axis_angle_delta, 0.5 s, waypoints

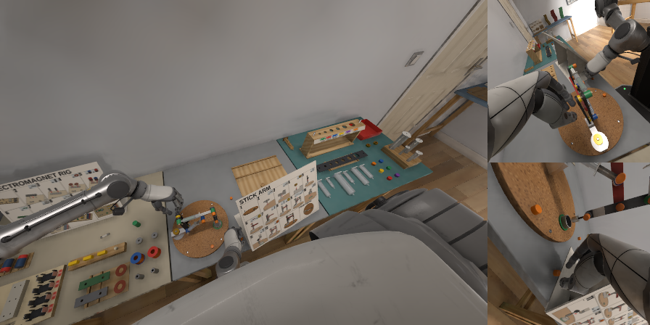R 301 -95 38, 5 -55 -83, 100 8 1, 12, tips 15 31 134, 16 71 136, 7 47 80, -11 43 71. L 467 130 214, -21 1 -98, 6 100 0, 11, tips 16 -37 134, 25 -64 136, 7 -64 135, -11 -65 131. Base. Head -24 52. Camera 123 -29 856, 56 -25 -79, -41 -91 0

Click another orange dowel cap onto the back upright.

right position: 0.0 0.0 -1.8; rotation: -0.89 0.46 0.01 0.6; gripper: 1.3; thumb: 0.0 0.0 0.0; index: 0.0 0.0 0.0; middle: 0.0 0.0 0.0; ring: 0.0 0.0 0.0
left position: 0.0 0.0 0.0; gripper: 1.1; thumb: 0.0 0.0 0.0; index: 0.0 0.0 0.0; middle: 0.0 0.0 0.0; ring: 0.0 0.0 0.0
base: 0.0 0.0 0.0
